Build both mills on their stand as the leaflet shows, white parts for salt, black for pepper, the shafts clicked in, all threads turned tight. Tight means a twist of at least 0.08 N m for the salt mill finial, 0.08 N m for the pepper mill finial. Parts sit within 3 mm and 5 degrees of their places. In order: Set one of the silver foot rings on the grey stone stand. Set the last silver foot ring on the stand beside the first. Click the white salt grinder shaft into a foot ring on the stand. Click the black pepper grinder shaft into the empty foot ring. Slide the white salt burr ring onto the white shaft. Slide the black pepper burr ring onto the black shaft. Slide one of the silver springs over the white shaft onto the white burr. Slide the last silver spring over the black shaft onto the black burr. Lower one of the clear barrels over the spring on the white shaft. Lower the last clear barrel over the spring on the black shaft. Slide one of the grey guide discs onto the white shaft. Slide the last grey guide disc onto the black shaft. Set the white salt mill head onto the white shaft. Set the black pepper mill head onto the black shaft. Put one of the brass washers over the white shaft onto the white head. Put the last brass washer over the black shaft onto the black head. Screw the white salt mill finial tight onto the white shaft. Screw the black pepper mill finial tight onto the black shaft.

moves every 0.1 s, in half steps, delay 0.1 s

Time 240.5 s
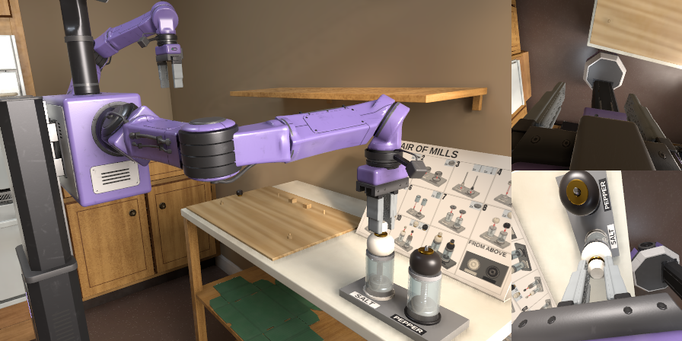C514 R558578427500600499403500476024e480527398 L430507574500600500559500419094e356476605

R500500503501626498500
R500500503501624498500
R500500503501624498500
R502500501500624500500
R502500501500624500500
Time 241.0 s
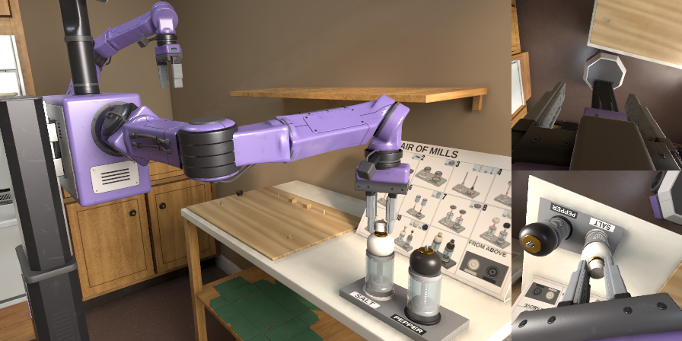C514 R558578427499600500421500561024e480527398 L430507574500600500559500419094e356476605

R502500501500624500500
R502500501498624499500
R502500501498626499500
R502500501498626499500
R503500500500624500500
